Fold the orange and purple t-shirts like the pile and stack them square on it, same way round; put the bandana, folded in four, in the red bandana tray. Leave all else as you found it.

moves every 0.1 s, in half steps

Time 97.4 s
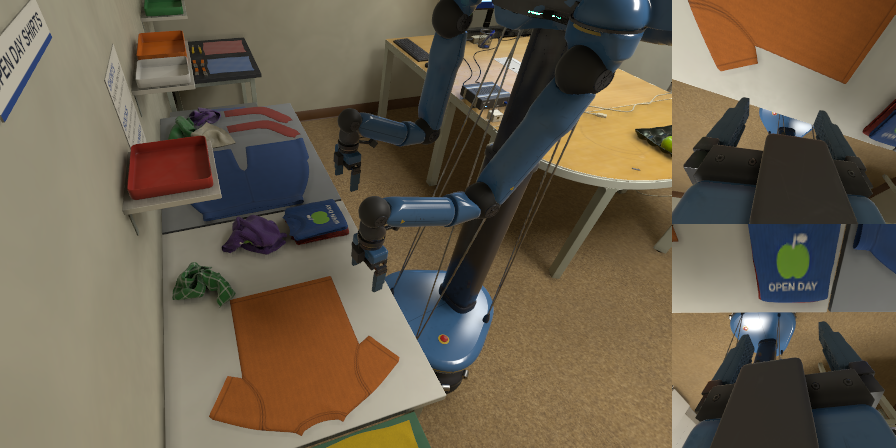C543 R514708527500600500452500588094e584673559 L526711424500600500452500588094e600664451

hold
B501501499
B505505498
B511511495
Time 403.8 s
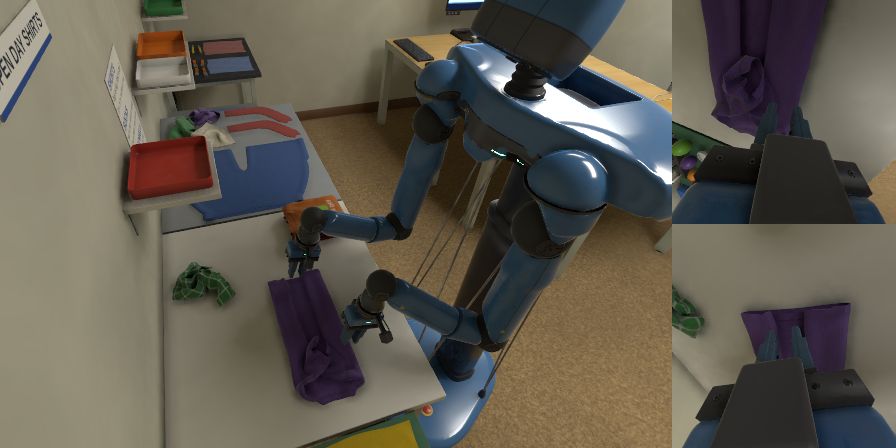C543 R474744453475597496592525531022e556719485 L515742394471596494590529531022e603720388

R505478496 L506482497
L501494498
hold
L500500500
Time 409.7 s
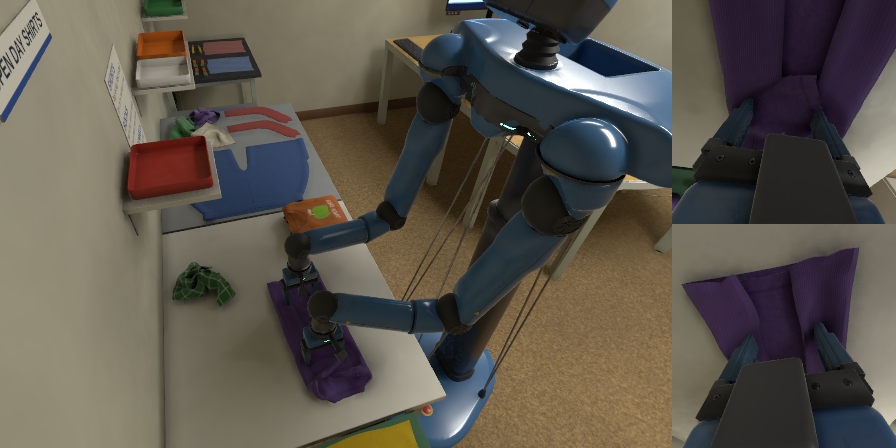C543 R479756439501600500593499537082e548702478 L498755389500600500593500537084e577702388

R494502483500476500500 L536502504500476500500
R494502483500474500500 L536504504500474500500
R496502482500474500500 L536504504500474500500
R496502479500474500500 L536504504500474500500
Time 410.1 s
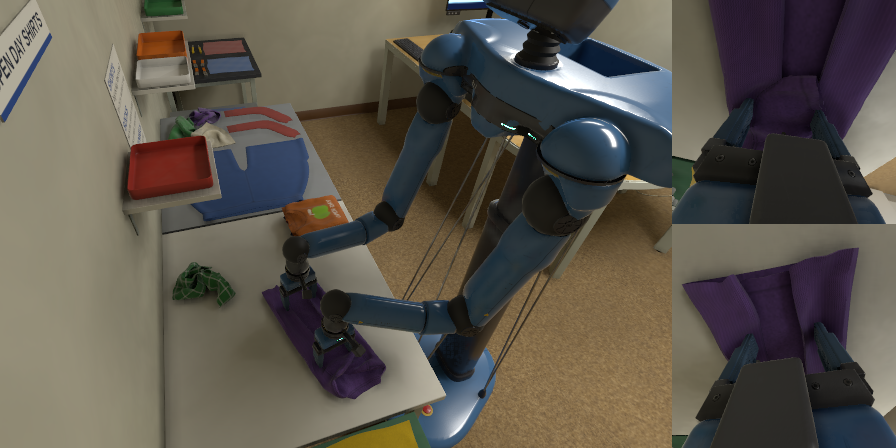C543 R477756435500600500584500554082e545701476 L505755389500600500584500554084e585704388

R496502479500476500500 L536504506500474500500
R498502478500476500500 L535504508500476500500
R499502477500474500500 L536504509500476500500
R500504475498474499500 L536504509500474500500
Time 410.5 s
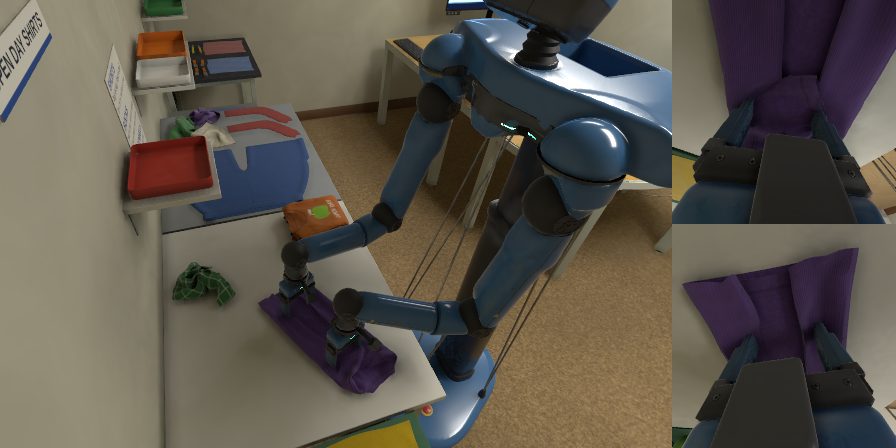C543 R477756430500600501572500569082e543700474 L513755391500600500573500568084e592705388

R500502475498476499500 L534504510500474500500
R501502473500476500500 L534504510501474498500
R503504474500474500500 L531502510501474498500
R504502472500474500500 L531502510500476500500
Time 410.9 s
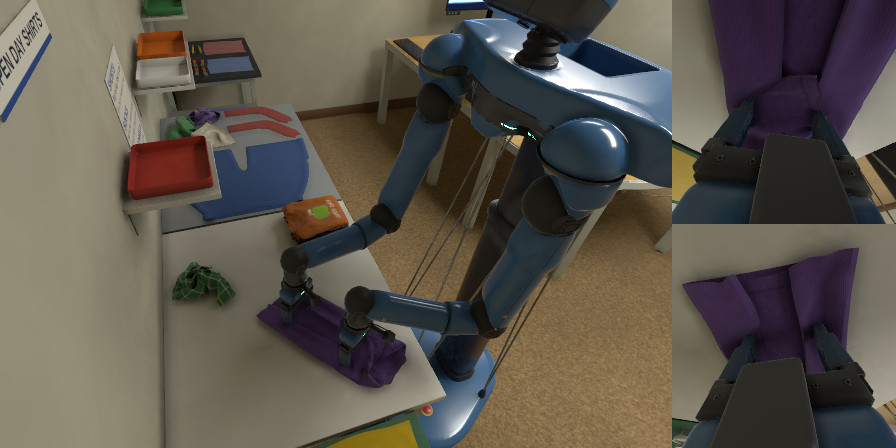C543 R477756425500600500558500581082e542699471 L519755393500600501558499581084e599705388

R507502472501474498500 L532504513498476499500
R507504472501476498500 L532504513498474499500
R507502472498476499500 L530504512500474500500
R509502471498474499500 L527504513500476500500
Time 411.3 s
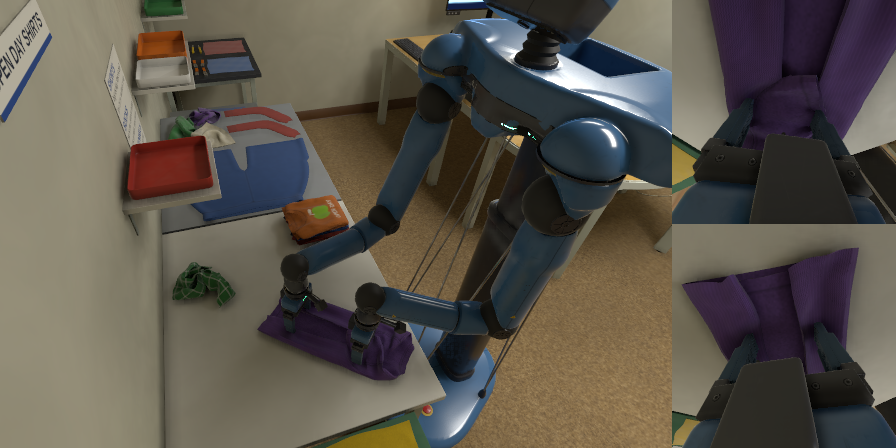C543 R478756419500600500542500591082e541698468 L526755395500600500542500591084e605705388

R510504469500474500500 L529504514500474500500
R510504469500476500500 L528504516500474500500
R512502470500476500500 L526504515500476500500
R515502469500474500500 L524504514499476497500
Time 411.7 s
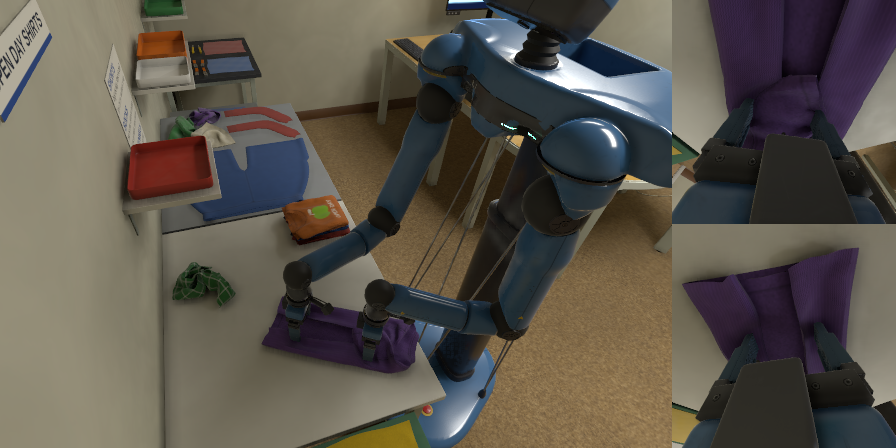C543 R480756412500600500524500597082e540697465 L531755399499600500524500597084e610705387

R516504468501474498500 L523504515499474497500
R517504470501476498500 L522502517500474500500
R519504470498476499500 L523502515500474500500
R519504470498474499500 L523504515498474499500
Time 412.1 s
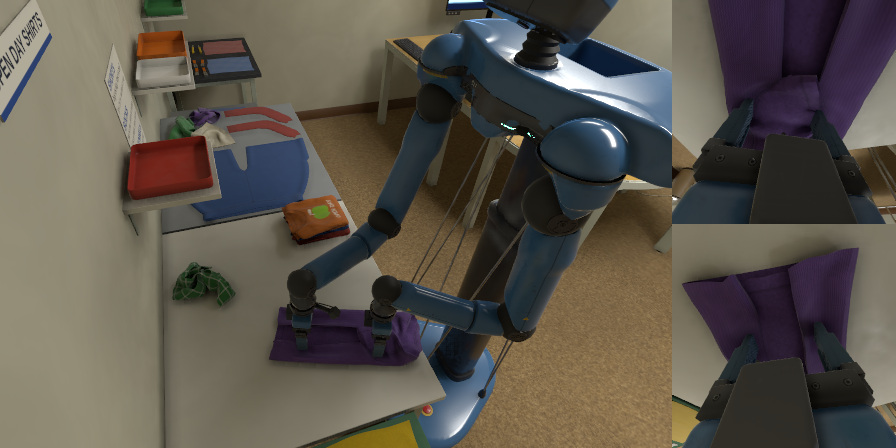C543 R483756405500600500505500600082e540696462 L536755402500600501505499600084e614705386

R522502469500474500500 L521502516498476499500
R522502469500474500500 L518504517500476500500
R522504469501476498500 L518504517501474498500
R524504470501476498500 L518502517501474498500
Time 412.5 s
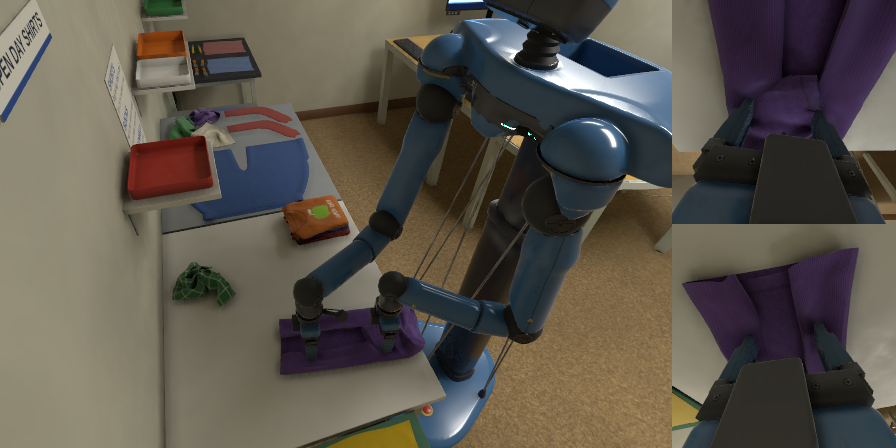C543 R488756399500600500486500599082e541695458 L540755405500600500486500599084e617704384

R524504474500478500500 L515504513500478500500
R520504481498482499500 L512504511498484499500
R514502487498488499500 L509504508498490499500
hold
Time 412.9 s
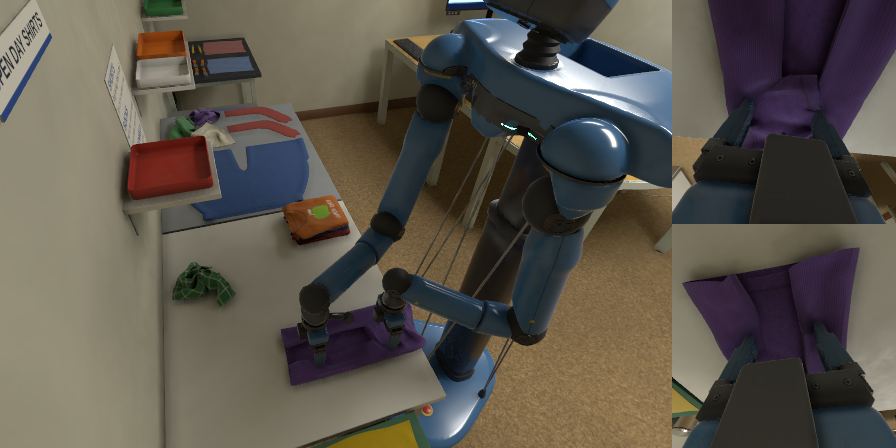C543 R492756394500600500473500596082e542694457 L543755408499600500474500596084e619704383

L502504501501498498500
hold
hold
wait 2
R502504501 L502502501498500499500
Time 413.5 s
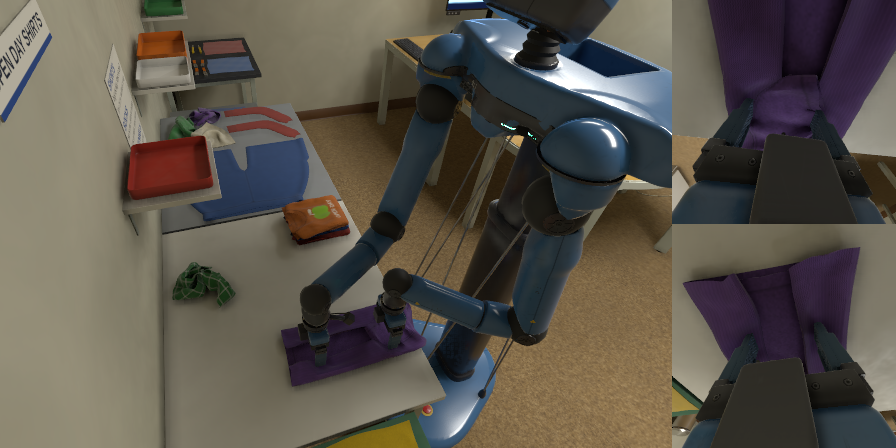C543 R492756394500600500472500596082e542694456 L543755408500600501473499596084e619704383

R506504501 L506504501
R510502503 L510504503
R511502504 L510504503
R509502505 L508504502
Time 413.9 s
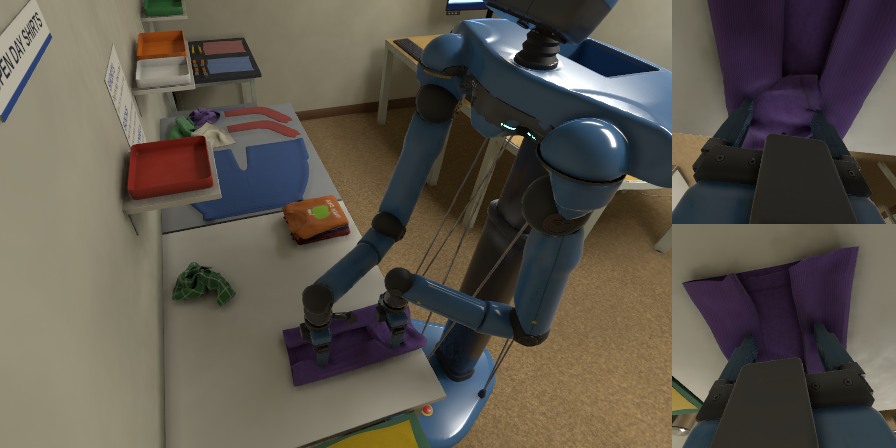C543 R493756394500600500472500596082e543695457 L544755408499600501472499596084e620704382

L506504501
hold
hold
R502490501503502499500 L503490499
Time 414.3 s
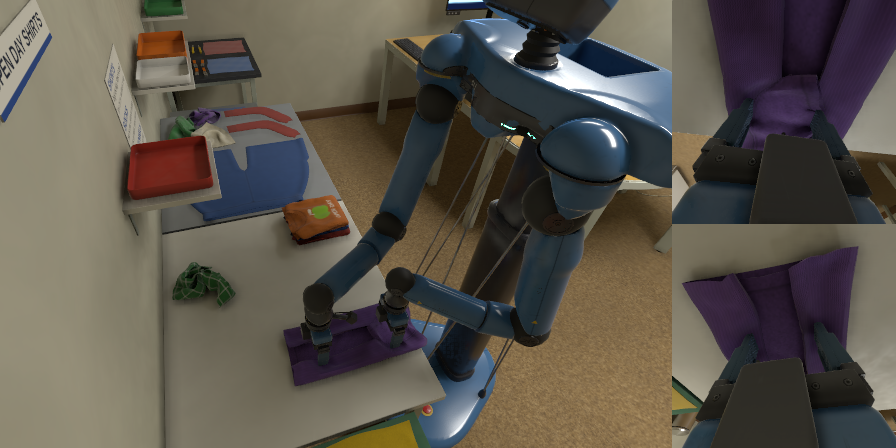C543 R494756395500600500472500596082e543695458 L545755408500600501472499596084e620704382

R502474501 L503476499
R502458501500502500500 L502464501498502499500
R500450504500500500500 L498454499498504499500
R491450511500490500500 L488452489497512501500
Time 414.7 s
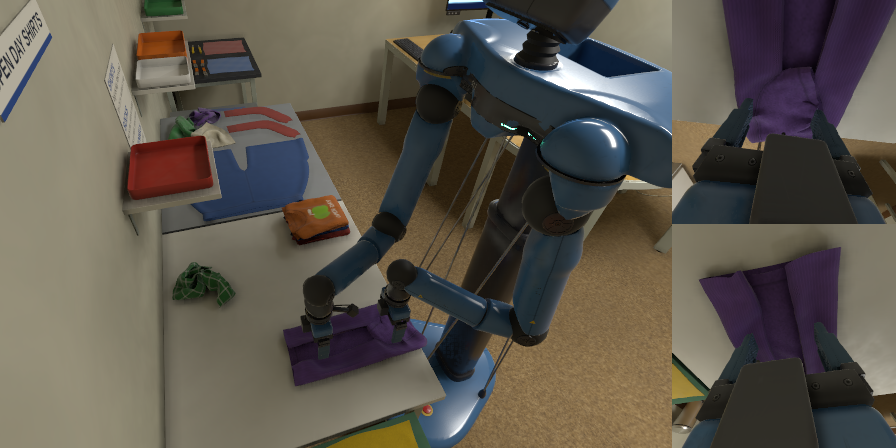C543 R494746395500600500472500596082e543695457 L545746408500600500475500597084e619704382

R486454517497478501500 L479454477498522503500
R482464520496470503500 L473464466499528506500
R481474521496466503500 L469472462498530508500
R479478520497466501500 L468478463498530508500
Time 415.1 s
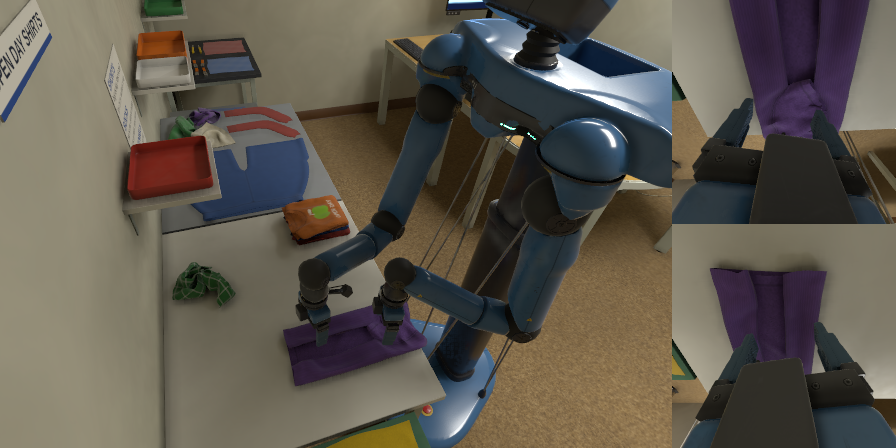C543 R490739400499600498451502587082e542696460 L538739401495600499496501600084e616704385

R480482519497466501500 L467482465498530508500
R480486519496466503500 L465486464499530506500
R480488519498466503500 L462488465499532506500
R482492515499466502500 L461492467500532504500
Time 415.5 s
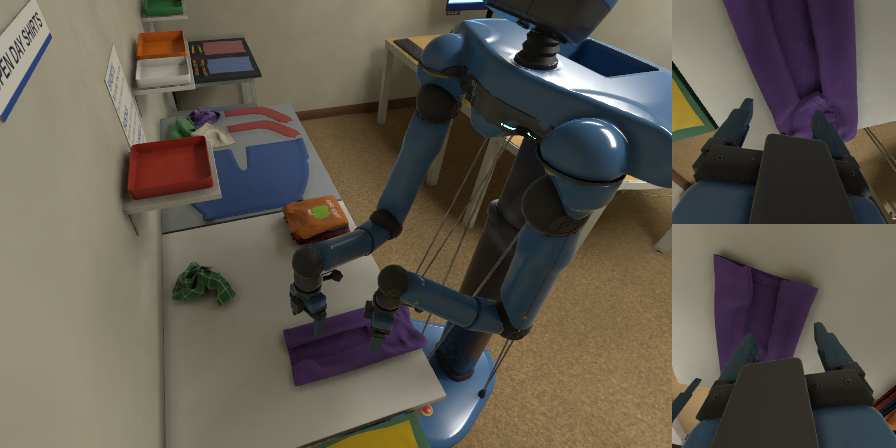C543 R485736404498600495430502571082e541696462 L530736393490599501520501598084e612705387

R481494513500466500500 L458496469498532503500
R480498512500466500500 L455498470497532501500
R481500510500466500500 L450498470497534501500
R482500508500466500500 L448500471498534499500
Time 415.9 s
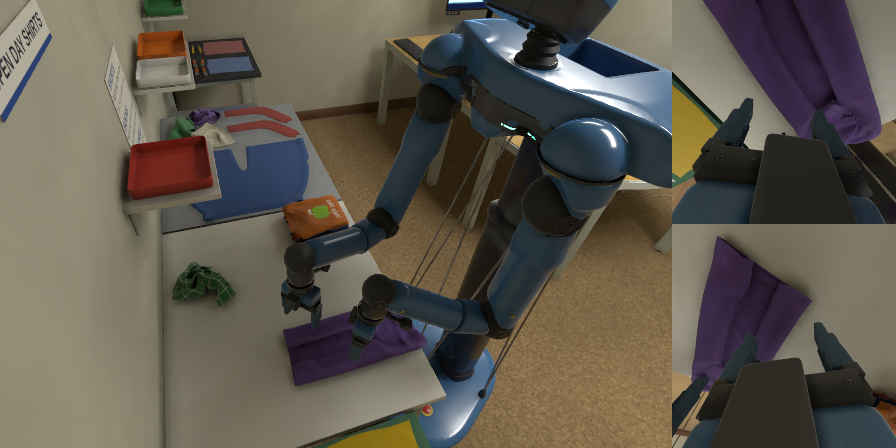C543 R481736406500600495414502550082e539696462 L520736386490599502544502590084e602705388

R482500508500468500500 L447500472498534499500
R482500508500468500500 L447500472498534499500
R484500507500466500500 L447500472497534498500
R485500506500466500500 L446500474497534498500
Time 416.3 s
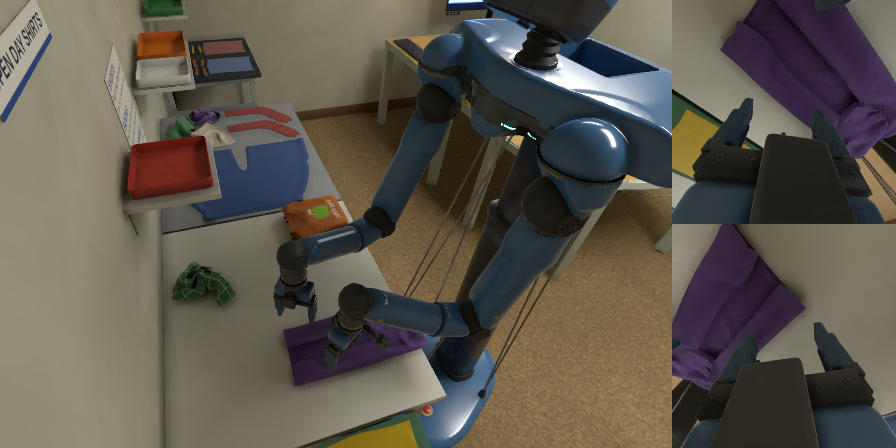C543 R478736408501600495404503527082e536694462 L508736380492600503566503575084e589704387

R485498503502468501500 L445498476497534496500
R486498501502466501500 L444498478499534497500
R487500499500466500500 L446500479499532497500
R488506498500466500500 L449506480497530496500
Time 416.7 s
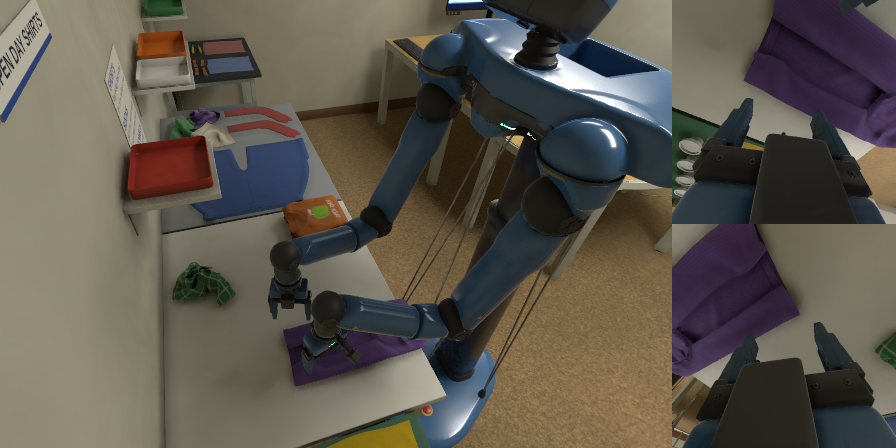C543 R474736408502600496400502501082e534693461 L496736376496600504583501556084e575701384

R490512497501466498500 L450510483497530496500
R493522496502466497500 L451522489500530496500
R492530493500468496500 L454532492502528492500
R495530493499472497500 L461530496502522492500
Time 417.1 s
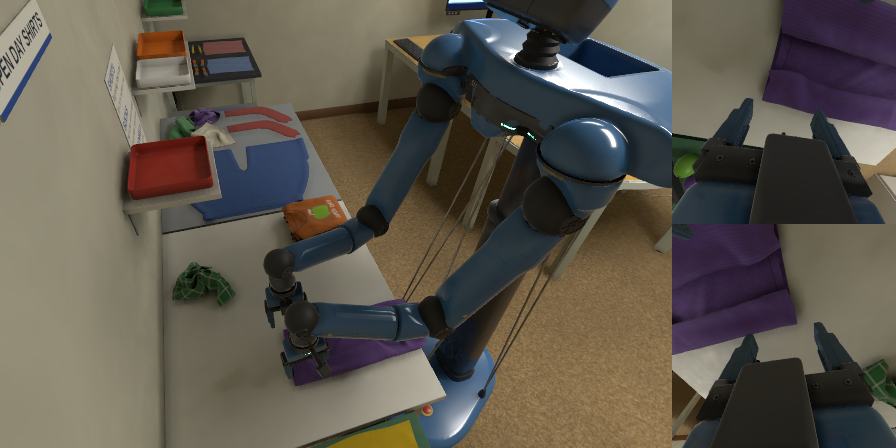C543 R472741407506600497403505476082e531691459 L485742373503600505593496537084e563696382

R497526494501478498500 L470524497503516495500
R500514496501488498500 L485514498501510498500
R501502498
hold
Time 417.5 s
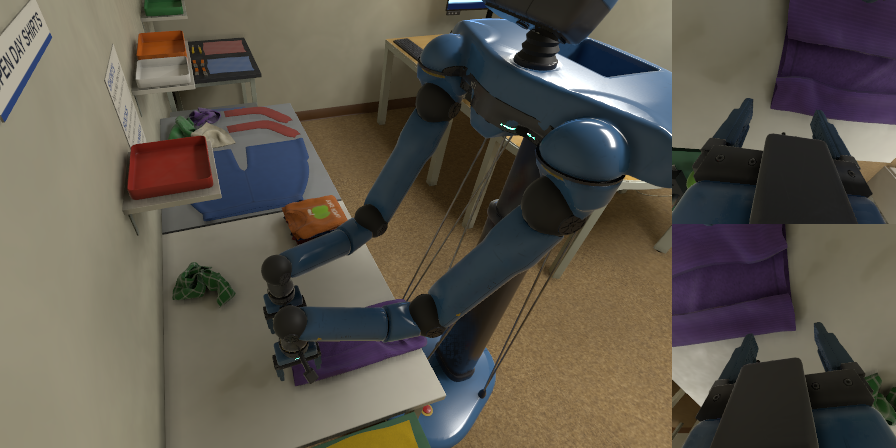C543 R472744406507600498405506468082e530690458 L482744373505600505595494531084e558694382

L502498501
hold
hold
R498504499500500500460 L497504501501500498460
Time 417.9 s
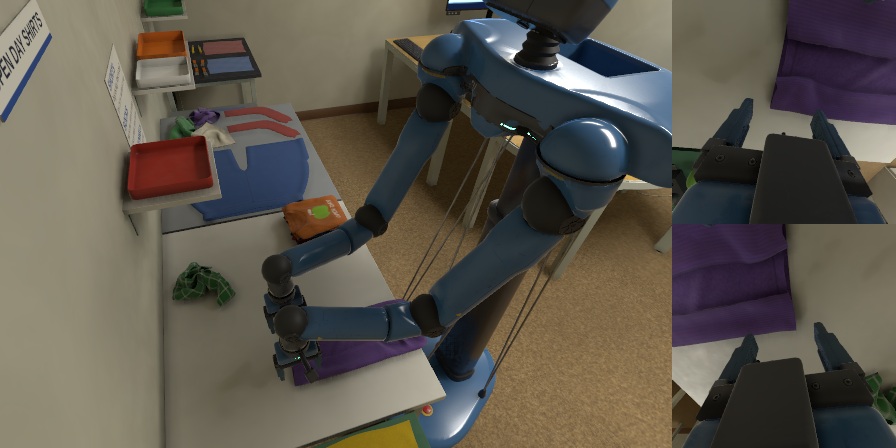C543 R472744406507600498405506469082e530690458 L482744373505600505595494531084e558694382

R498510499501500498460 L496510500501500498460
R497516501500500496460 L492514498501498498460
R496518500 L491516500504498497500
R497520498499500497500 L493518501
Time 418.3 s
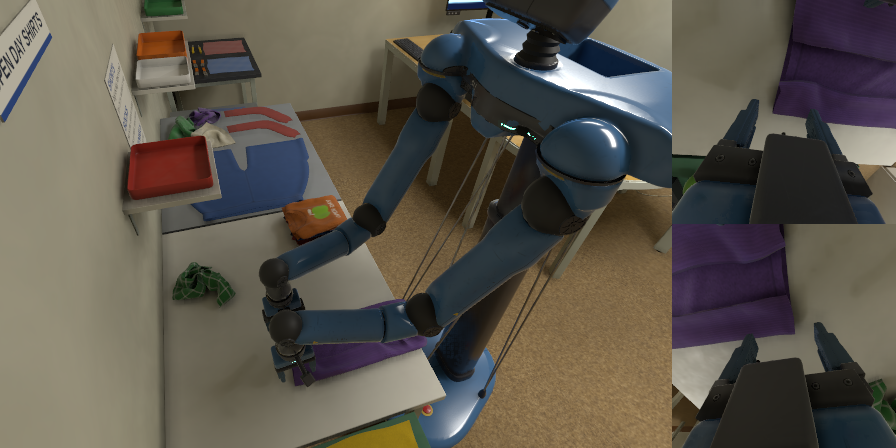C543 R471748406509600498405508469082e528689457 L480748373507600507594492532062e556692381

R498522499 L497520501501500498469
R500520500 L499520502
R500520500500500500467 L499520502
R501518498 L500518500
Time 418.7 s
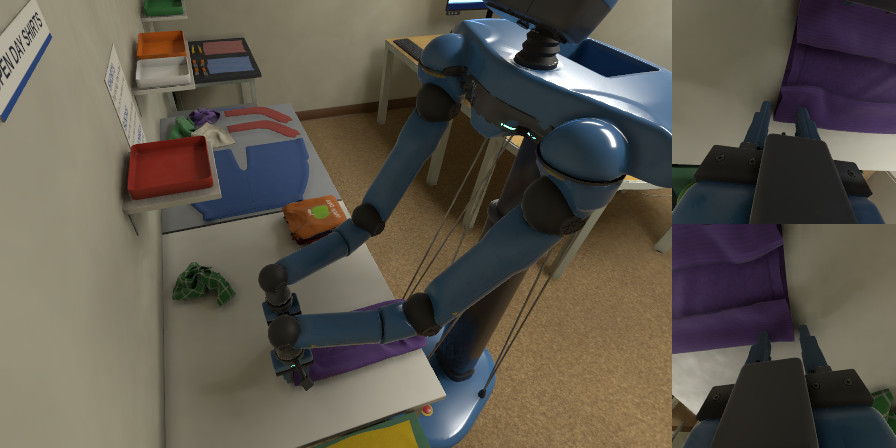C543 R471752406510599498406509469042e528688457 L480752373507599507594491532038e555692381

R501512498 L500514500
R500506500
R500502500
hold
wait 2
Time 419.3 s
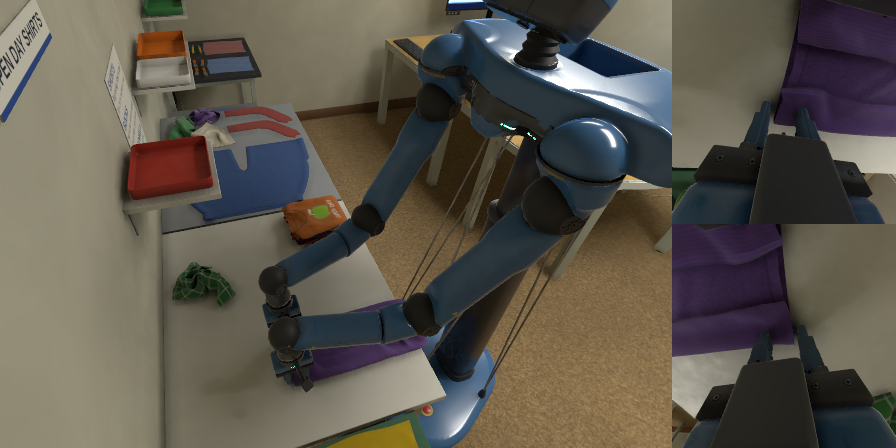C543 R471754406510599498406509469038e527688457 L480754373507599507594491532038e555692381

hold
hold
hold
R502498501
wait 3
R500502500 L500504500
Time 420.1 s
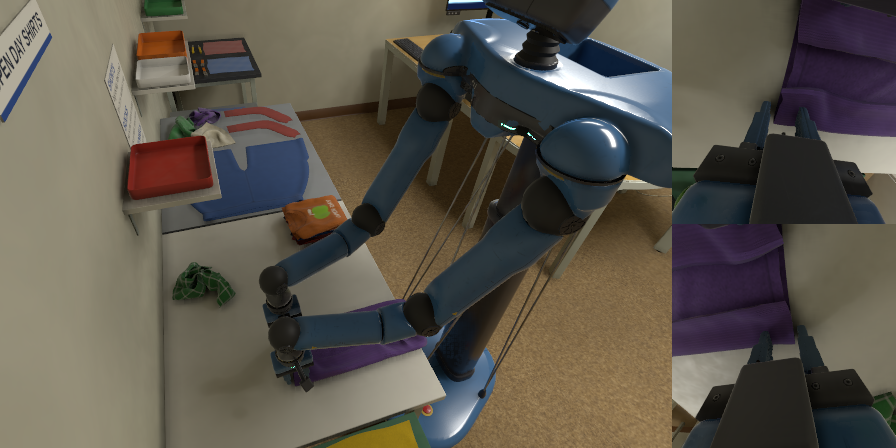C543 R471754406510599498406509469038e528688457 L480754373507599507594491532038e555692381

R500510500 L500508500
R501516498 L500508500
R503518499 L500508500
R502514501
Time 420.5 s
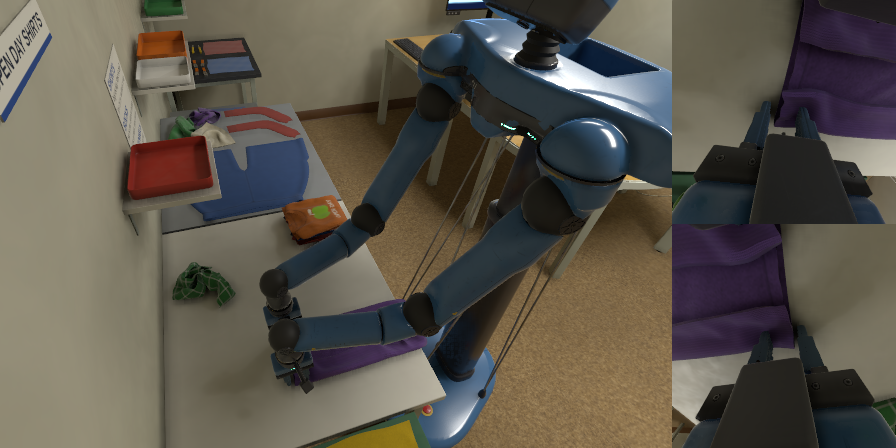C543 R472756405510600498405509469037e527688456 L480756373507599507594491532038e555691381

R502510501
hold
R502508501 L500504500
R502506501
